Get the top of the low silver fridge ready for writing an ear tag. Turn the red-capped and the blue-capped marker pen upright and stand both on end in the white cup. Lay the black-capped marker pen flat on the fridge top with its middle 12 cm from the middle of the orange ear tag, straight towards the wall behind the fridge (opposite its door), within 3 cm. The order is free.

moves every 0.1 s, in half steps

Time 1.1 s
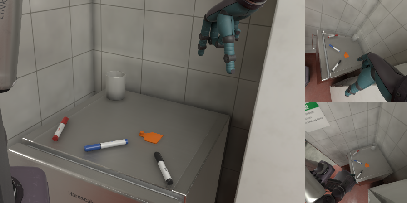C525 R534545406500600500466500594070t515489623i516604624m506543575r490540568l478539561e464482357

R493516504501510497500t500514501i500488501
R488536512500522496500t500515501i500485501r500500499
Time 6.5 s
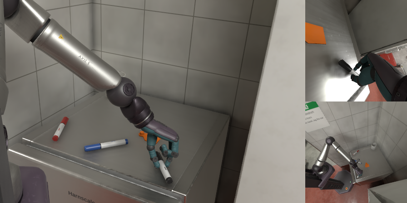C525 R515629433507597475597500526006t515531624i516559626m506543574r490540566l479539559e419523422

R502458536500482500500t501509497i502491496m500500497r500500497l500500497
R503454568500468500500t501511496i501490496
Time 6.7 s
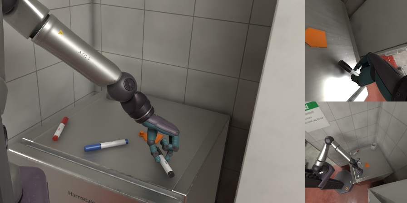C525 R515627436507597475596500529004t515531624i516558625m506544573r490540565l479539559e419521421

R502456598500454500500t501511497m500500497r500500497
R503464628500440500500t501511497i501490497m500500497r500500497l501500498
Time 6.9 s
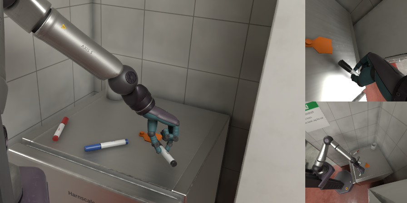C525 R515624442510597476592500539004t515532624i516558625m506544571r490540563l479539557e421517419

R503472649500430500500m500500497r500500497l501501498
R504482662500422500500m500500497r500500497l501501498
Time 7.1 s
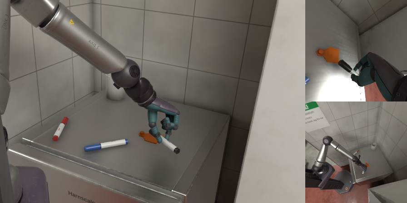C525 R515621453514596478584501555004t515532624i516558625m506544569r490540561l479540555e426514418

R505488668502420499500m500500497r500500497l500500498
R505494671503418501500
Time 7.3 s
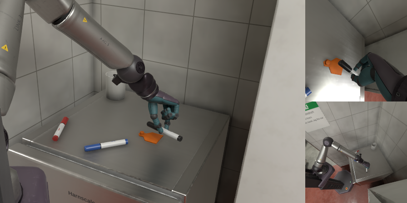C525 R516621470519596481566501575004t515532624i516558625m506544567r491540559l479540554e434512417

R505500668503420501500m500500497r500501497l500500498
R506506656503426501500
